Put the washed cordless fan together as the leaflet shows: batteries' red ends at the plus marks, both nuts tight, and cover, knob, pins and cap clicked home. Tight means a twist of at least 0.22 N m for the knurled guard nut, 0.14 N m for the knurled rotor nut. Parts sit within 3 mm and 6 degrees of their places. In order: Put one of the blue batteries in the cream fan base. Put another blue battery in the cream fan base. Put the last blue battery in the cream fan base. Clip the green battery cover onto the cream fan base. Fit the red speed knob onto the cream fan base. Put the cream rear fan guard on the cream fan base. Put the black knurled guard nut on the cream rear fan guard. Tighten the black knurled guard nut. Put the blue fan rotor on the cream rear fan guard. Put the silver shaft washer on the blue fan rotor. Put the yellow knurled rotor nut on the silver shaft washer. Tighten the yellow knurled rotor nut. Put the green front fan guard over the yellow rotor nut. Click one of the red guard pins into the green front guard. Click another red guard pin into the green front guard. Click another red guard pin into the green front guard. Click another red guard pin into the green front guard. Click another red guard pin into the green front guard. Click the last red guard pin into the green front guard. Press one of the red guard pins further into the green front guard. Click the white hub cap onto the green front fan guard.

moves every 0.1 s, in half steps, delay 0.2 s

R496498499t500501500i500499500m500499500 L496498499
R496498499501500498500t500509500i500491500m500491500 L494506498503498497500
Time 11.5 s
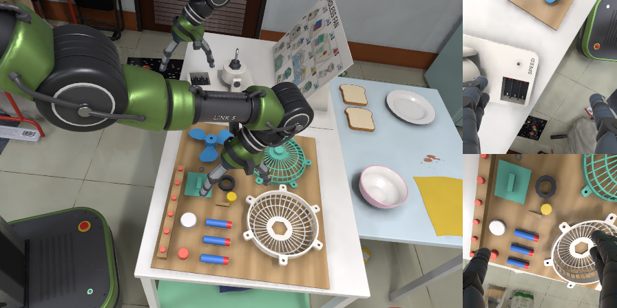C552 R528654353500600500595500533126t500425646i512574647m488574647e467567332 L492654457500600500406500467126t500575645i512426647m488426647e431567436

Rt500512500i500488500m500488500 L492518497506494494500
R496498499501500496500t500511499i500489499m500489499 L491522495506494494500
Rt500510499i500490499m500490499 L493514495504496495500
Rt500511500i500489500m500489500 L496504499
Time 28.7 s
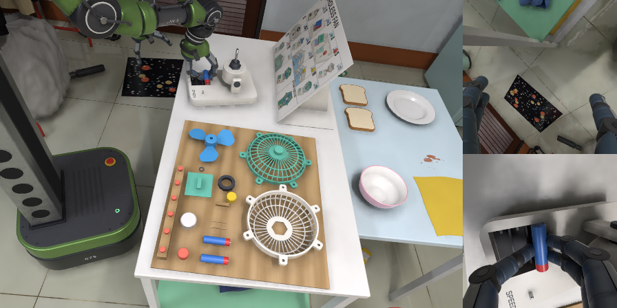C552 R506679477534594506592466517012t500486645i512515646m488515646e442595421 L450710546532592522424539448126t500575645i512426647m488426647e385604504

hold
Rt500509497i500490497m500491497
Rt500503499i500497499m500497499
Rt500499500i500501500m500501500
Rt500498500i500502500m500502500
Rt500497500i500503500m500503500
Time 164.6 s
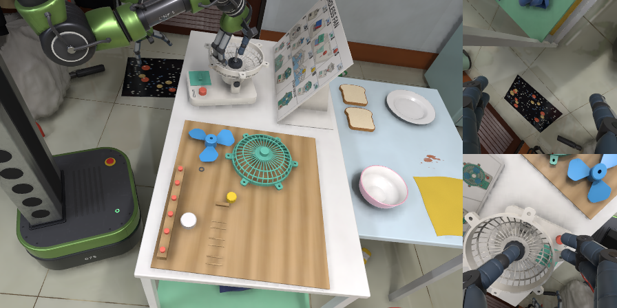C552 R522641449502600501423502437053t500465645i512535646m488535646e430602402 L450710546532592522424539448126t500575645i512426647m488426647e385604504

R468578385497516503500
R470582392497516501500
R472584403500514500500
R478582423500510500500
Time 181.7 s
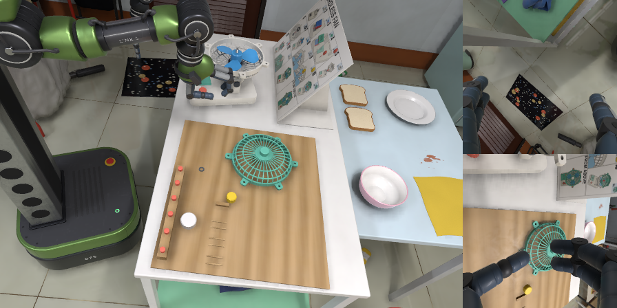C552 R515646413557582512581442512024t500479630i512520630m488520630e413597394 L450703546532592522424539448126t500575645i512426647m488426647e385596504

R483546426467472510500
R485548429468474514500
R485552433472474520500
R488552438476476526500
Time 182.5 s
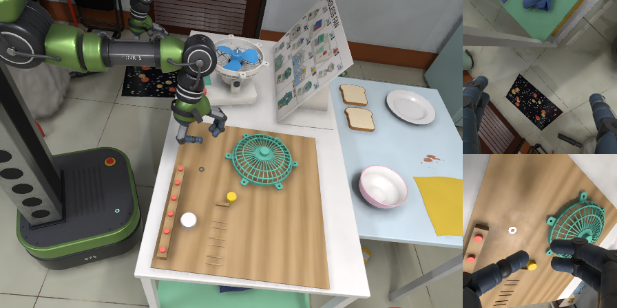C552 R511663391535594501580469551024t500479630i512520630m488520630e419597394 L450703546532592522424539448126t500575645i512426647m488426647e385596504

R497550473495484539500
R497550478496484535500
R497548484500488530500
R498546489500490525500
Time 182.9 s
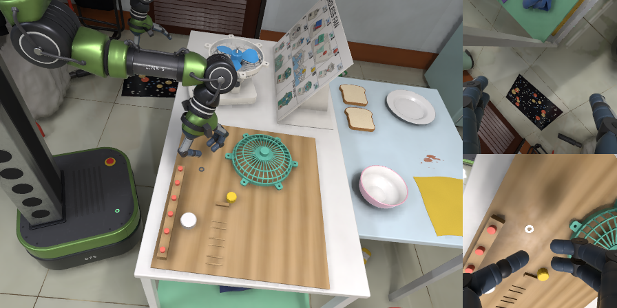C552 R510672386513599500579489560024t500479630i512520630m488520630e432595394 L450703546532592522424539448126t500575645i512426647m488426647e385596504

R498540495500494517500
R499534497
R498520499
hold
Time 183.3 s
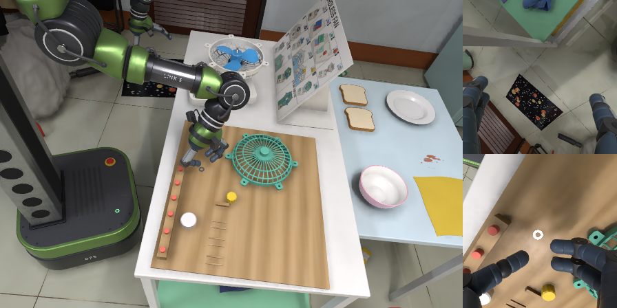C552 R509679385501600501577499563024t500479630i512520630m488520630e441592394 L450703546532592522424539448126t500575645i512426647m488426647e385596504

R497500501500500500500
hold
hold
R498500499
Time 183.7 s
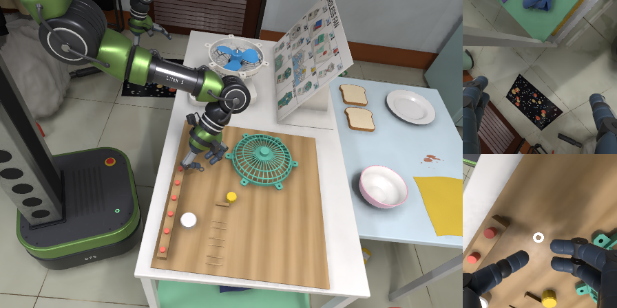C552 R509681385501600501577499563024t500479630i512520630m488520630e442592394 L450703546532592522424539448126t500575645i512426647m488426647e385596504

R498506499
R498516499
R498526499
R498534499
R498534499
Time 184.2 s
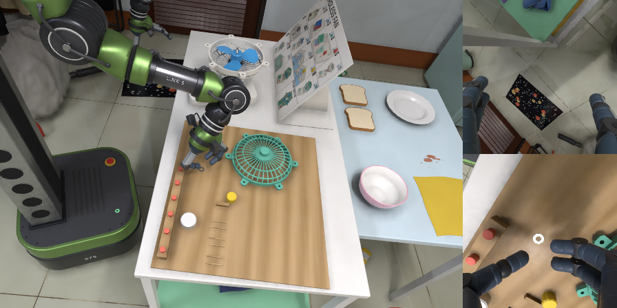C552 R509682385501600501577499563024t500479630i512520630m488520630e444592394 L450703546532592522424539448126t500575645i512426647m488426647e385596504

R497530501
R497522501
hold
hold
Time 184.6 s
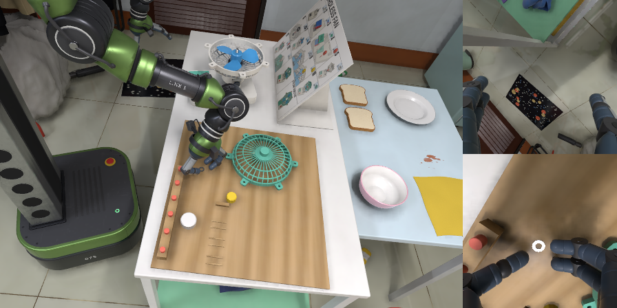C552 R509688385501600501577499563024t500479630i512520630m488520630e447590394 L450703546532592522424539448126t500575645i512426647m488426647e385596504

hold
hold
Rt500504501i500495500m500496500
hold
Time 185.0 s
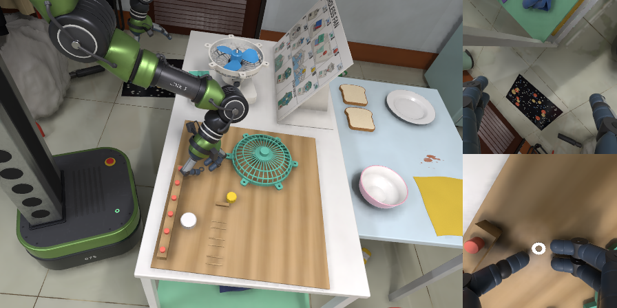C552 R509688385501600500577499563023t500479628i512520630m488520630e447590394 L450703546532592522424539448126t500575645i512426647m488426647e385596504

Rm500496500
Rt500504501i500495500m500496500
Rm500496500
Rt500503501i500495500m500496500
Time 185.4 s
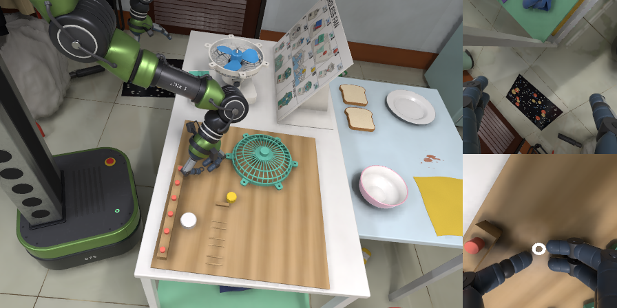C552 R509689385501600500577499563014t500484628i512515630m488515630e447590394 L450703546532592522424539448126t500575645i512426647m488426647e385596504

Rt500503501i500495500m500496500
Rt500503501i500495500m500496500
Rt500503501i500495500m500496500
Rt500498501i500500499m500496500
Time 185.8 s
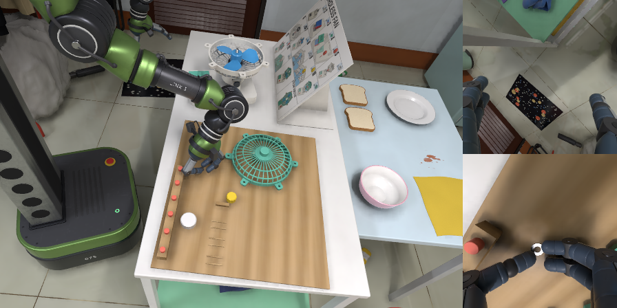C552 R509689385501600500577499563006t500487628i512510631m488510630e447590394 L450703546532592522424539448126t500575645i512426647m488426647e385596504

Rm500496501
Rt500500501i500498499m500501500
Rt500502500i500497499m500500499
Rt500503499i500496499m500500499
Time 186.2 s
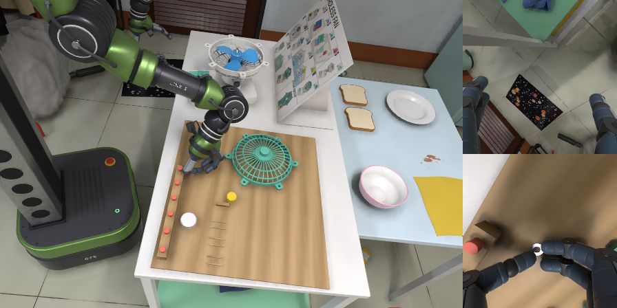C552 R509689385501600500577499563004t500487628i512510630m488507631e447590394 L450703546532592522424539448126t500575645i512426647m488426647e385596504

R498500499
R498492499
R498484499
R498478499
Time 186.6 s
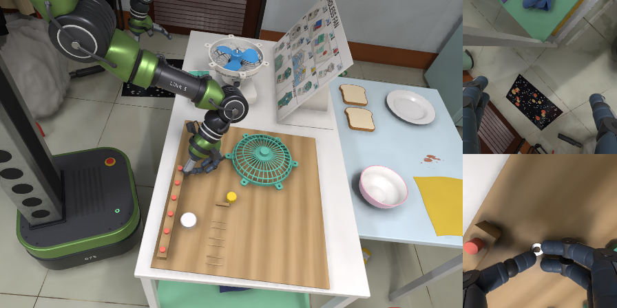C552 R509688385501600501577499563004t500487628i512510631m488507630e447590394 L450703546532592522424539448126t500575645i512426647m488426647e385596504

R498478499
hold
hold
hold
